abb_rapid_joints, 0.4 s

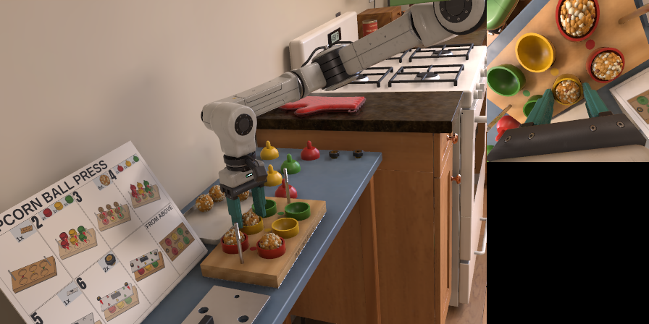R joints 36 67 -94 89 -113 86 -93, 792 115 63, 0 0 -100, 54 84 0, 56. Torso joints 492. Base. Camera 388 1077 598, 36 -86 -36, -93 -33 -14
MoveAbsJ [35.9,67.0,-93.9,89.0,-113.0,86.1,-92.9], vmax, fine, tool0;
g_MoveTo 56.1;
Set_torso [491.6];
Set_base [0.0,0.0,0.0];

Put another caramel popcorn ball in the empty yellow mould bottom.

MoveAbsJ [36.6,69.1,-92.7,90.7,-110.9,87.8,-92.7], vmax, fine, tool0;
g_MoveTo 62.1;
